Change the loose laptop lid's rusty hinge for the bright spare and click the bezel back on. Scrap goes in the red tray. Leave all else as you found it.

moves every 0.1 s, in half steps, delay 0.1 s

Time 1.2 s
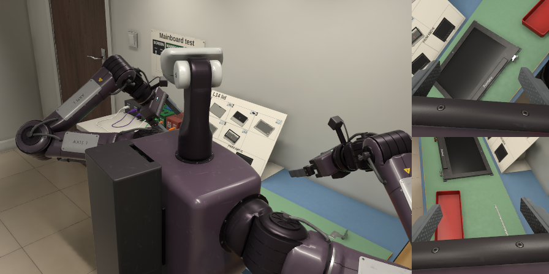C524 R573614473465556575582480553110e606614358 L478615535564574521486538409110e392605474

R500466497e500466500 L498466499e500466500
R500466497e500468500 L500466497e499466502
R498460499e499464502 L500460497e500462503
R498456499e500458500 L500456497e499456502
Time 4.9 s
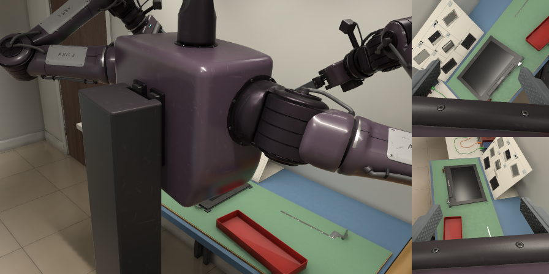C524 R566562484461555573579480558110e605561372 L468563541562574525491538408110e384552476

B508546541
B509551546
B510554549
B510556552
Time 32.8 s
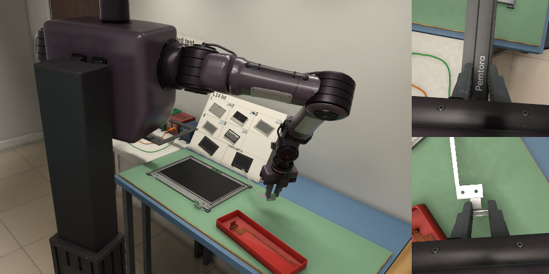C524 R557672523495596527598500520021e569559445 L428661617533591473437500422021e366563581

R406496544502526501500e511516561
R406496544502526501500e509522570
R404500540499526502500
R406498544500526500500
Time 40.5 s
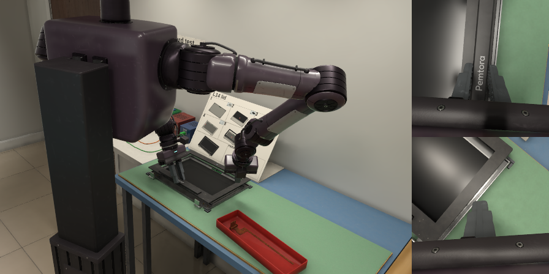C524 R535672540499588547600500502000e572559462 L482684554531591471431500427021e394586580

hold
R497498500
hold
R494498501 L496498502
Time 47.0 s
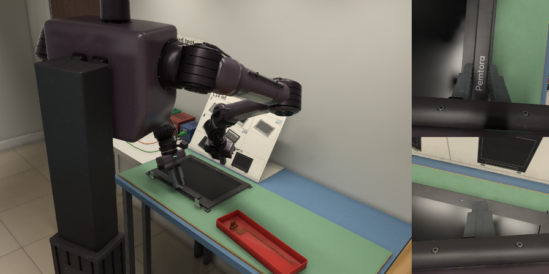C524 R524676582522586546590500456000e557578501 L481687551531590470431500428021e395588579

hold
hold
hold
hold
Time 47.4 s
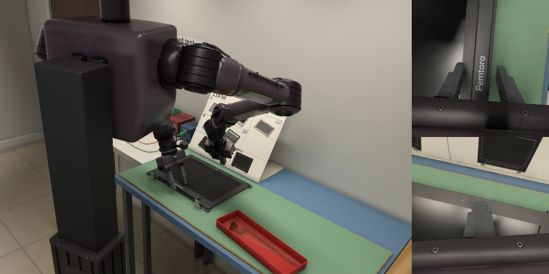C524 R524676582522586546590500456000e557578501 L481687551531591471431500428044e395588579

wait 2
R493492477500492500511 L496486502
R487484455497486500532 L491470506500500500504
R484478435496480499500 L481458511
R481476423496474499540 L472454517500500500513
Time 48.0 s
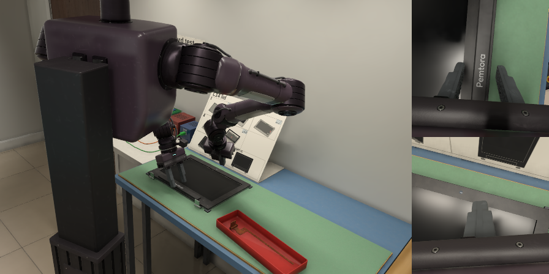C524 R522674576519587546593500463008e562575496 L480683552531591471431500428044e392585580

R479474416496470502539 L463454522
R477474412493470502535 L454458528500500500520
R477472412494470501500 L449460531
R477474412494470501500 L449460531
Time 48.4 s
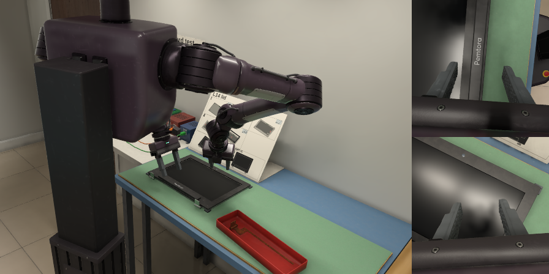C524 R518668557508589546599499484064e569569481 L471673558531591471431501428064e381578582

R478476417494472501500 L457464527
R480478424494474501500e514472443 L461470521
R485482441496480502500 L472478517
R492488458497486500500 L479486511
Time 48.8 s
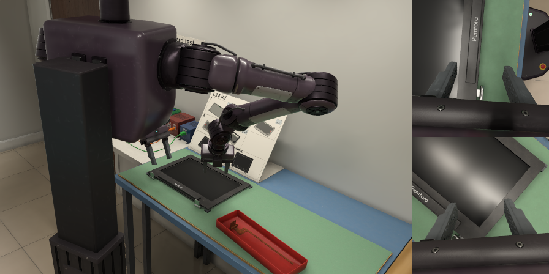C524 R514663539498590543600500505064e571563467 L462666563531591471431501428064e372573581

R496494479 L488492506
R498498493500498500500
hold
hold
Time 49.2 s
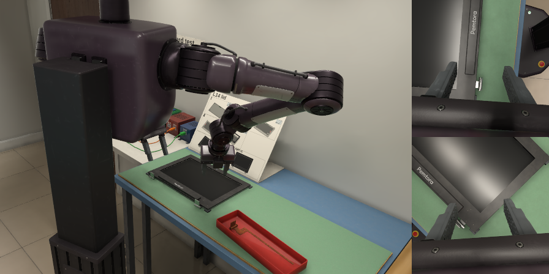C524 R513662535496591542599500510064e571563464 L460664565531591471431500428064e371572581

hold
hold
hold
hold
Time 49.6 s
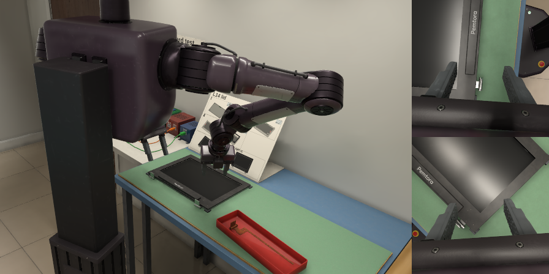C524 R513662535496591542599500510064e571563464 L460664565531591471431500428064e371572581

hold
hold
hold
hold
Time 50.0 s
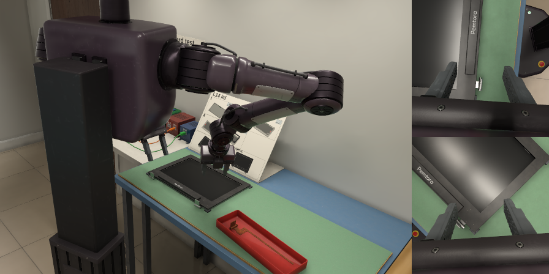C524 R513662535496591542599500510064e571563464 L460664565531591471431500428064e371572581

done
